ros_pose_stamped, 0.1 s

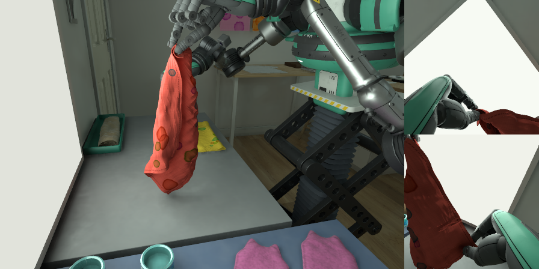R 503 26 909, 18 49 -85, 95 14 28, 0, tips 15 38 125, 17 51 126, 7 45 62, -10 43 56, -22 42 51. L 515 186 1069, 61 -3 -80, -79 3 -61, 0, tips 15 -38 126, 17 -52 126, 6 -44 67, -10 -42 59, -21 -40 53. Base. Camera 578 635 1089, -22 -89 -39, -97 23 2
right_pose: {position: {x: 0.5030, y: 0.0256, z: 0.9087}, orientation: {x: -0.604, y: -0.750, z: -0.256, w: 0.087}}
right_gripper: {position: 0.0000}
right_thumb: {thumb_x: 0.0151, thumb_y: 0.0377, thumb_z: 0.1252}
right_index: {index_x: 0.0165, index_y: 0.0513, index_z: 0.1256}
right_middle: {middle_x: 0.0066, middle_y: 0.0449, middle_z: 0.0625}
right_ring: {ring_x: -0.0103, ring_y: 0.0432, ring_z: 0.0560}
right_little: {little_x: -0.0218, little_y: 0.0419, little_z: 0.0507}
left_pose: {position: {x: 0.5152, y: 0.1865, z: 1.0687}, orientation: {x: -0.655, y: 0.684, z: -0.232, w: 0.221}}
left_gripper: {position: 0.0000}
left_thumb: {thumb_x: 0.0152, thumb_y: -0.0385, thumb_z: 0.1257}
left_index: {index_x: 0.0171, index_y: -0.0521, index_z: 0.1259}
left_middle: {middle_x: 0.0063, middle_y: -0.0441, middle_z: 0.0668}
left_ring: {ring_x: -0.0101, ring_y: -0.0421, ring_z: 0.0589}
left_little: {little_x: -0.0214, little_y: -0.0404, little_z: 0.0534}
base: {forward: 0.0000, left: 0.0000, turn_left: 0.000}

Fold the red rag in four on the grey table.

right_pose: {position: {x: 0.5051, y: 0.0082, z: 0.9250}, orientation: {x: -0.617, y: -0.747, z: -0.244, w: 0.040}}
right_thumb: {thumb_x: 0.0159, thumb_y: 0.0524, thumb_z: 0.1203}
right_index: {index_x: 0.0185, index_y: 0.0395, index_z: 0.1209}
right_middle: {middle_x: 0.0066, middle_y: 0.0444, middle_z: 0.0633}
right_ring: {ring_x: -0.0104, ring_y: 0.0435, ring_z: 0.0558}
right_little: {little_x: -0.0211, little_y: 0.0410, little_z: 0.0513}
left_pose: {position: {x: 0.5155, y: 0.1902, z: 1.0641}, orientation: {x: -0.657, y: 0.687, z: -0.224, w: 0.216}}
left_gripper: {position: 0.0001}
left_thumb: {thumb_x: 0.0154, thumb_y: -0.0492, thumb_z: 0.1225}
left_index: {index_x: 0.0175, index_y: -0.0427, index_z: 0.1234}
left_middle: {middle_x: 0.0063, middle_y: -0.0441, middle_z: 0.0669}
left_ring: {ring_x: -0.0106, ring_y: -0.0421, ring_z: 0.0581}
left_little: {little_x: -0.0217, little_y: -0.0404, little_z: 0.0535}
base: {forward: 0.0001, left: 0.0000, turn_left: 0.000}
